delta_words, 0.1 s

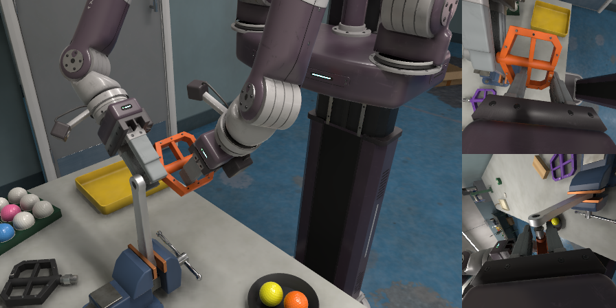R -121 360 538, 54 64 -55, -44 77 46, 30. L -48 373 581, -45 77 46, 72 0 70, 45. Base. Camera 614, 1 51 86, 100 -1 0

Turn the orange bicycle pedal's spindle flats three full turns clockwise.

R left 1 up 1 away 1 L up 1 tipaway 0 close 10 B500500500
